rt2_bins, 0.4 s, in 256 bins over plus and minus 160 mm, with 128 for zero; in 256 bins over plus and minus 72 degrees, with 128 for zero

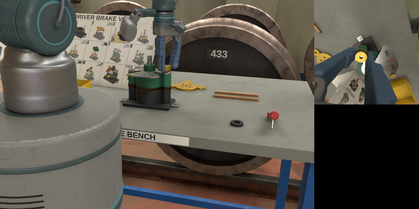R 441 -250 986, 0 1 -100, -51 86 0, 28. Camera -670 -273 1251, 94 3 -33, 4 -100 1

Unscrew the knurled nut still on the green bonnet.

0 124 120 128 128 129 212 209
